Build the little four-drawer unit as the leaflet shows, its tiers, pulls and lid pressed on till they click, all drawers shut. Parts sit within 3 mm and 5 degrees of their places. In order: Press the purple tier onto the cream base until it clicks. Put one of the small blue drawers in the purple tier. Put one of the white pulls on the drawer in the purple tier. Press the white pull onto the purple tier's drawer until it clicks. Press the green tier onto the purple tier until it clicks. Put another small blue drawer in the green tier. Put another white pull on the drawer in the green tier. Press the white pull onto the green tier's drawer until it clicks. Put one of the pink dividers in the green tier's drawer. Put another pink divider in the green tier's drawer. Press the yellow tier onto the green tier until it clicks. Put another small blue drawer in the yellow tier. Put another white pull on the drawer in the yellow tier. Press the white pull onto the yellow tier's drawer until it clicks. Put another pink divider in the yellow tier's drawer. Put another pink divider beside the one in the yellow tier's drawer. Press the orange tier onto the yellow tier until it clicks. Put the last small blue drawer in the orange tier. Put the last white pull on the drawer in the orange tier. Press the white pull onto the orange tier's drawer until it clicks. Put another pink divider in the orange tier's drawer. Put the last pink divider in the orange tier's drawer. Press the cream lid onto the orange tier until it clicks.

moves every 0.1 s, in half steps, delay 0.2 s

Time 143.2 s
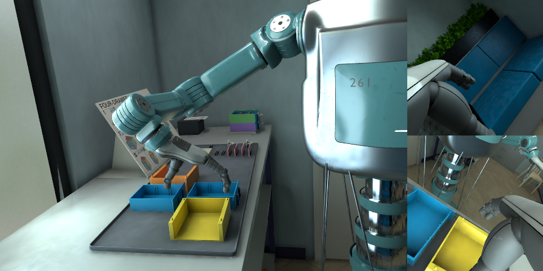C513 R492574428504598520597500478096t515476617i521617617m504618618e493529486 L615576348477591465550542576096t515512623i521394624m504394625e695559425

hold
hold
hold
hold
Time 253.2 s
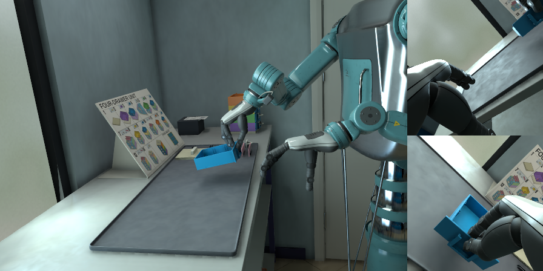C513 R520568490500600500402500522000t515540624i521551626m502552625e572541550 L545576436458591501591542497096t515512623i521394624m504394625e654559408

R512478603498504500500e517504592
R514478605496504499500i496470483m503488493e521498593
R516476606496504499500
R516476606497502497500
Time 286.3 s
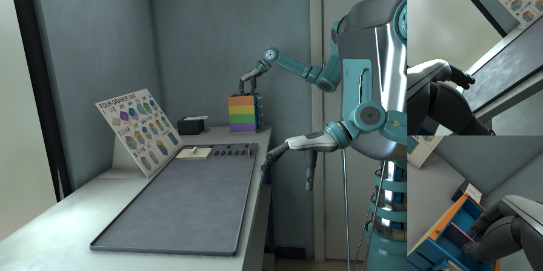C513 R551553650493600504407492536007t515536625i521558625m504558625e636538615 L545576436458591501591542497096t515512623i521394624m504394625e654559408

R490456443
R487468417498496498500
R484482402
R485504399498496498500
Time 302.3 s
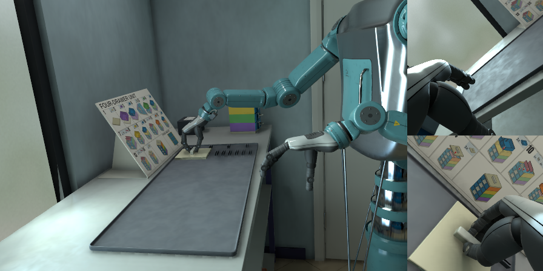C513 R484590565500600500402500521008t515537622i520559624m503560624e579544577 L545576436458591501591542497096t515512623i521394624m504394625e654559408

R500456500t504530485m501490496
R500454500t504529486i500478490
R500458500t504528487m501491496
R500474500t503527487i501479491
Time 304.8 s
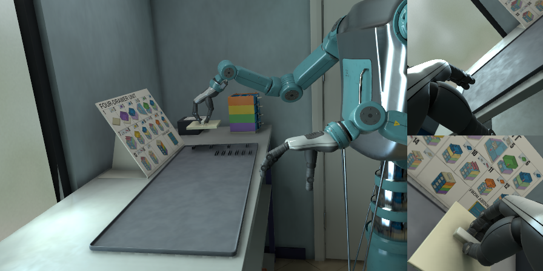C513 R498564586499600499403499525008t515537623i522559624m504561624e589542595 L545576436458591501591542497096t515512623i521394624m504394625e654559408

R554452573500506500500
R554452573
R554452573500504498500
R556452574500506500500
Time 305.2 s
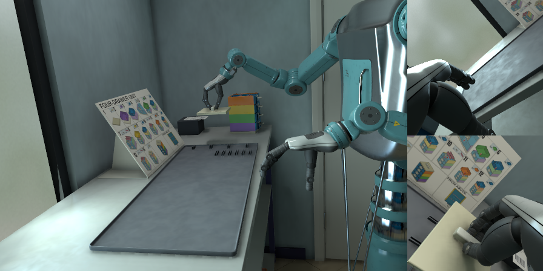C513 R510554602499600499404499529008t515537623i522559624m504561624e598537607 L545576436458591501591542497096t515512623i521394624m504394625e654559408

R555454576500506500500
R555458576500504500500
R557464578498506498500
R558470580498506498500
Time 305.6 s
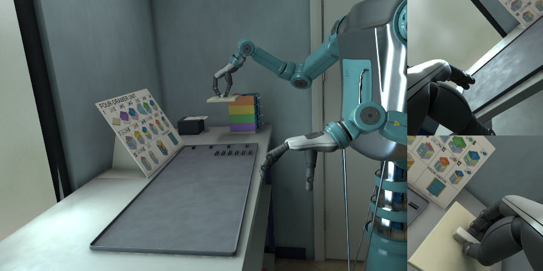C513 R521544618498600500405498532008t515537623i522559624m504561624e608531616 L545576436458591501591542497096t515512623i521394624m504394625e654559408

R557478584500506500500
R555488584
R553500583500504500500
R551512583500506498500
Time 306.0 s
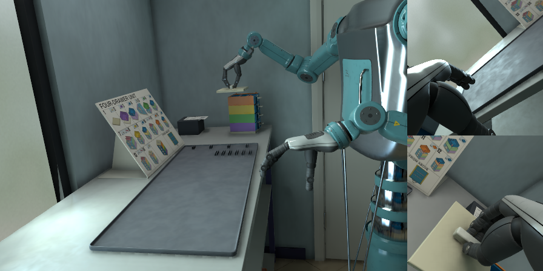C513 R533537635498600499407499536008t515537623i522559624m504561624e618527621 L545576436458591501591542497096t515512623i521394624m504394625e654559408

R545522573
R535524557502504500500
R521518533t505523489i498482492
R509508514
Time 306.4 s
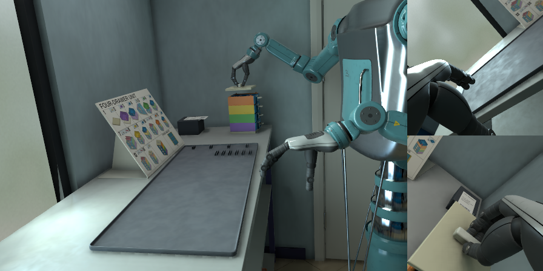C513 R544539652498600498408499538008t515537623i522559624m504561624e624528621 L545576436458591501591542497096t515512623i521394624m504394625e654559408

hold
hold
hold
R496500489t503525489m500492496
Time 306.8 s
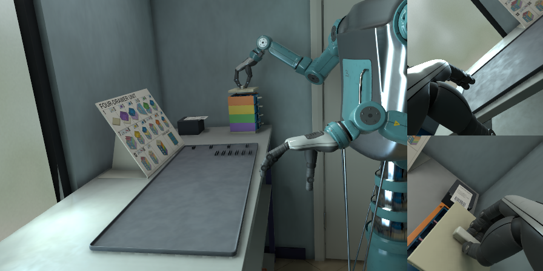C513 R547541656498600499408498539008t517537623i522559624m504560624e626529621 L545576436458591501591542497096t515512623i521394624m504394625e654559408

R493502478500498500500i497481492
R493506476500496500500
R496508481
R498510489
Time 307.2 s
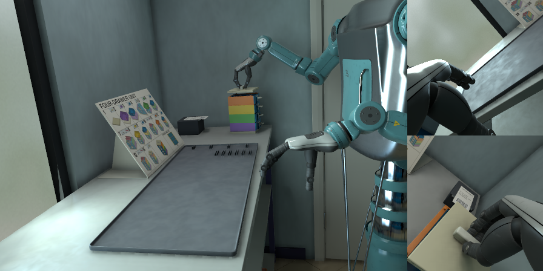C513 R546542654498600499408498538008t516537623i520560624m504560623e626530620 L545576436458591501591542497096t515512623i521394624m504394625e654559408

R499510496
R500510500
R502510502
hold
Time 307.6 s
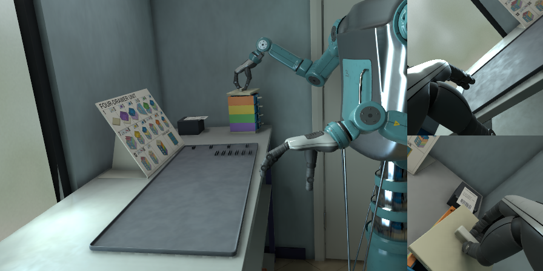C513 R546544652498600499407498538008t517537623i517560624m504559623e626532619 L545576436458591501591542497096t515512623i521394624m504394625e654559408

R502504498t502524489i503480491
R501504496
R497504497
Rt500524490m501494498
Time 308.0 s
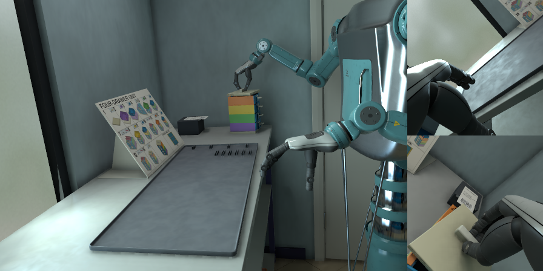C513 R546545652497600499407498538008t517537623i520560625m504559623e627532619 L545576436458591501591542497096t515512623i521394624m504394625e654559408

R498504502
R500506502
R502508502t499524490i497482492
R502510502
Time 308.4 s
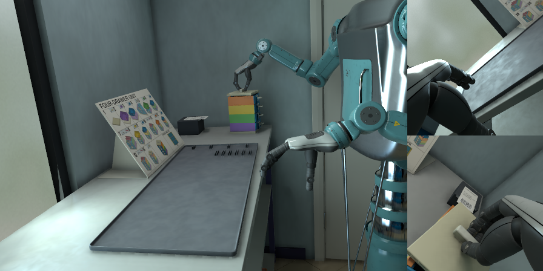C513 R546545652498600499408498538008t518536623i523559624m504558623e626532619 L545576436458591501591542497096t515512623i521394624m504394625e654559408

R500514500t499523490m500495497
R500524500
R500534502
R500546502t502525488i501483493m500494498
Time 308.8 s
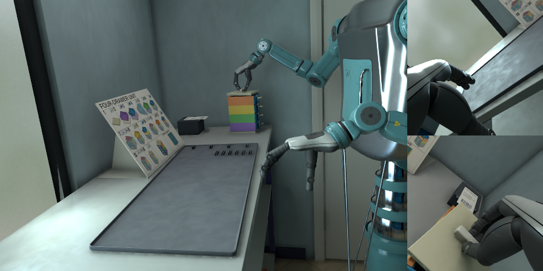C513 R546545651497600500407497538008t517536623i519560624m504559623e626533619 L545576436458591501591542497096t515512623i521394624m504394625e654559408

R500556502t502526488i501482493
R500558502t502527487i500481492
Rt502528486i499480491m500492497
R494506507498500500500
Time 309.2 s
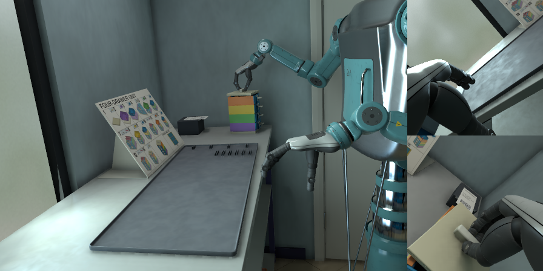C513 R546545652495600501408495538008t518537622i521560624m504559623e627533618 L546576435458591501591542498096t515512623i521394624m504394625e654559408

hold
Rm501493497
hold
hold
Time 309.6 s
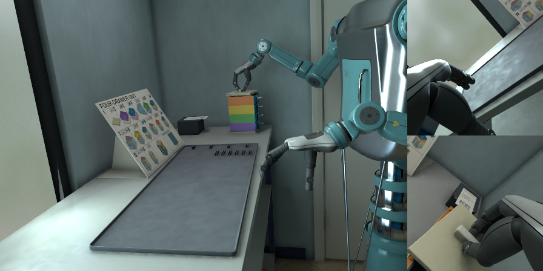C513 R545545653495600499408496538007t517537622i520560624m503559623e626533619 L545576436458591501591542497096t515512623i521394624m504394625e654559408

R500496500
R502486502500498498500
R504484509502492500500
R507488514502486500500t502527487i500481492
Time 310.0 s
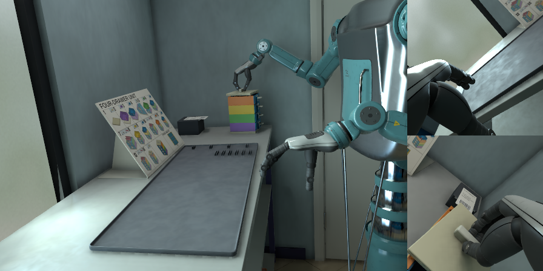C513 R545544652495600500408496538007t517537622i520560624m504559623e626533619 L545576436458591501591542497096t515512623i521394624m504394625e654559408

R508494518502482500500
R506496518502482500500
R504498511502488500500
Rt502526488
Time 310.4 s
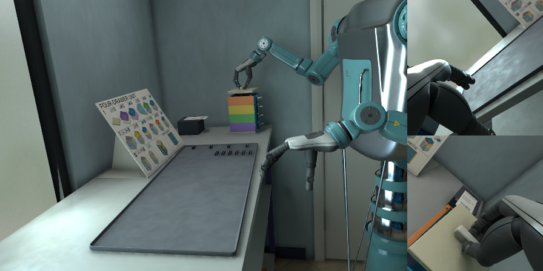C513 R546542656495600501404495528008t517537622i520560624m504559624e626531620 L545576436458591501591542497096t515512623i521394624m504394625e654559408

hold
R500500500
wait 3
R502500502t502525488i500482492m500494497
Ri500482493
hold
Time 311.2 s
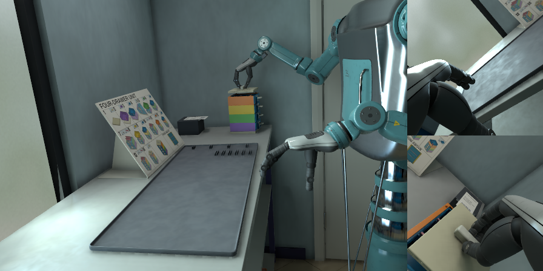C513 R547542656495600501403495524008t517537622i520560624m504559624e626530621 L545576436458591501591542497096t515512623i521394624m504394625e654559408

hold
R498502489
R496502479
R495504474
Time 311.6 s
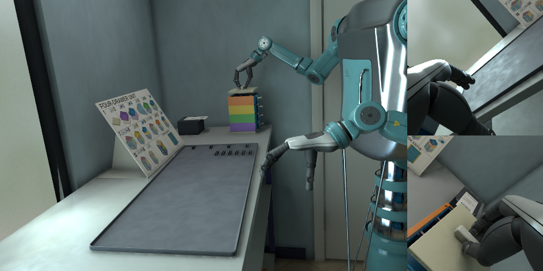C513 R547542657495600501403495524008t517537622i519561625m504560623e626530621 L545576436458591501591542497096t515512623i521394624m504394625e654559408

R495504478t501524489
R497508487
R499510496
R500510500
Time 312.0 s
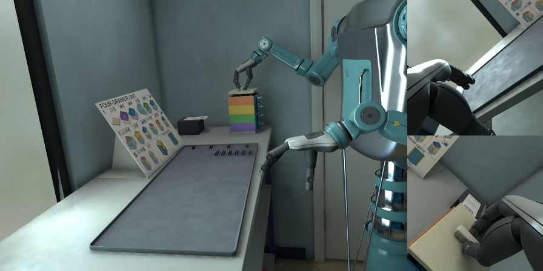C513 R546543652495600501403495524008t517537622i519561625m504560624e627532620 L545576436458591501591542497096t515512623i521394624m504394625e654559408

R500508502
R500506500
R500504498
R500502498
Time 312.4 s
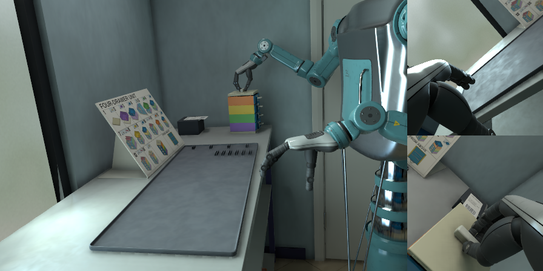C513 R546545652495600501403495524008t517537622i519561625m504560624e627533619 L545576436458591501591542497096t515512623i521394624m504394625e654559408

R498500498
R498502500
hold
R500502502
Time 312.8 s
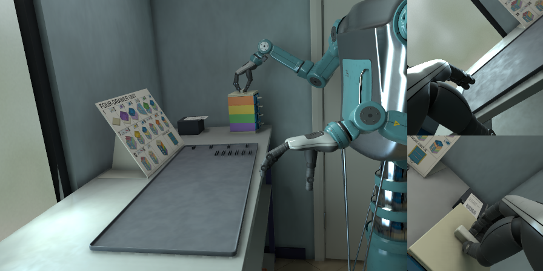C513 R546546651495600501403495524008t517537622i519561625m504560624e627533619 L545576436458591501591542497096t515512623i521394624m504394625e654559408

R502504502
R502506500
R500510500
hold
hold
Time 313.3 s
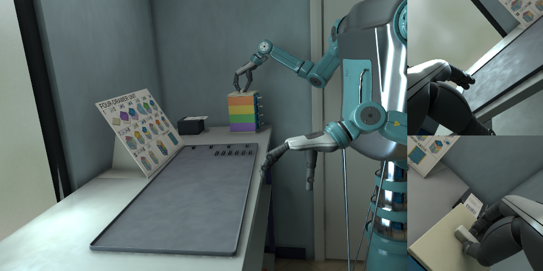C513 R546546652495600501403494524008t517537622i519561625m504560623e627533618 L545576436458591501591542497096t515512623i521394624m504394625e654559408

R500516500
R500522500
R500528500
R500532500
R500536500t502525488i501481492m501493497
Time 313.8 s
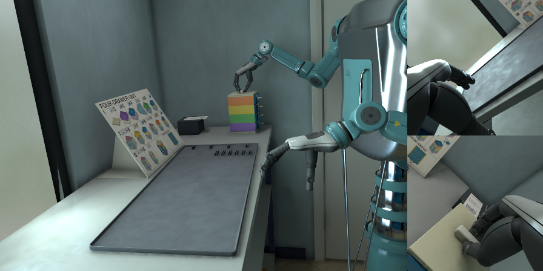C513 R546546652494600502403494524008t517538622i519561625m504560623e627534618 L546576436458591501591542497096t515512623i521394624m504394625e654559408

R498542500
hold
Rt502526488i498480491m500492497
hold
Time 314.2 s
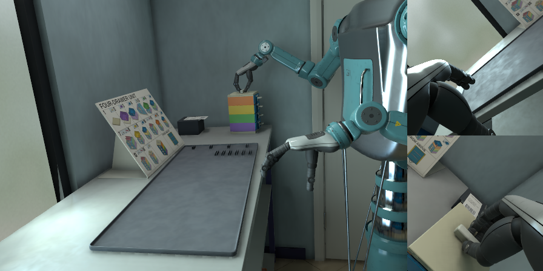C513 R546546652493600502403493525008t518538622i522561625m504560624e628534618 L546576435458591501591542497096t515512623i521394624m504394625e654559408

hold
R498532500t502527487i499479491
R498522500
R498512500
R498502500
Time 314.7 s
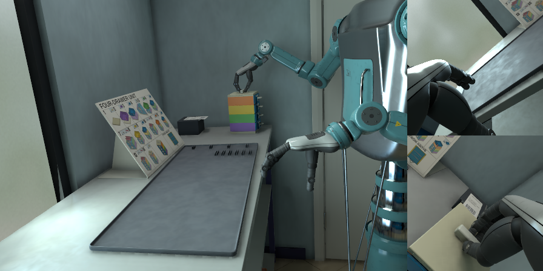C513 R546546652494600502403494524008t517538622i520561625m504560624e627534618 L546576435458591501591542498096t515512623i521394624m504394625e654559408

R498498500
R500494500
R500492498
R498490500t502526488i500481492m501493497
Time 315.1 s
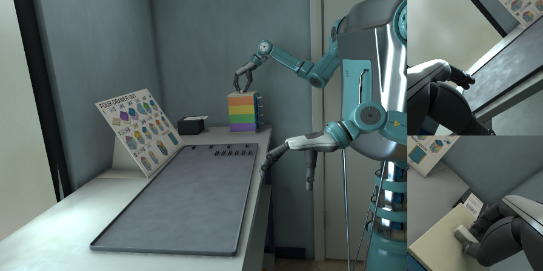C513 R546546652495600501403495524008t517537622i520560624m504559624e627533619 L545576436458591501591542497096t515512623i521394624m504394625e654559408

R500490500
R500490500t501525488
Rt501525489i498482493
Rt502524489i497483493
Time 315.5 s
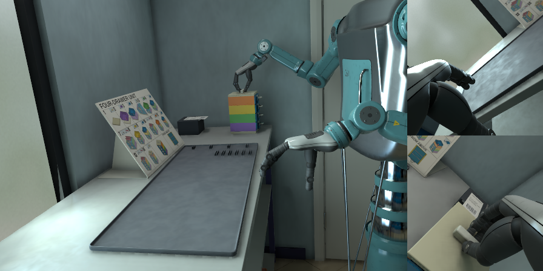C513 R546546652495600501403495524008t517537622i523560625m505560624e627533619 L545576436458591501591542497096t515512623i521394624m504394625e653559408

Ri497484493
hold
Rt502523490i499484494m500494497
Ri500485494
